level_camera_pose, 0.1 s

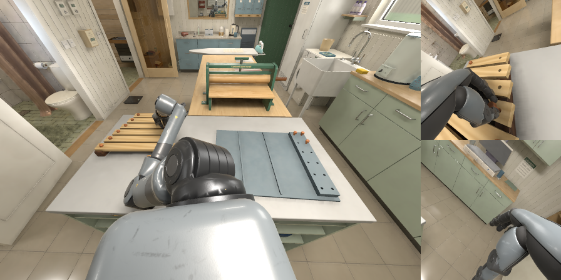R 540 249 -85, 0 100 0, 99 0 12, 96, tips 17 -13 122, 29 106 123, 6 107 125, -18 107 121. L -251 502 610, 0 100 0, 70 0 -72, 8, tips 17 -35 123, 25 -59 124, 6 -60 124, -14 -43 57. Base. Head 83 45. Camera 586, 0 70 71, 100 0 0
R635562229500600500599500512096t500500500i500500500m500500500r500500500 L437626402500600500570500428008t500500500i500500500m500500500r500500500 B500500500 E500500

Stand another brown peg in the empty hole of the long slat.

L437627402500600500570500428000t501483494i499508497m500508496
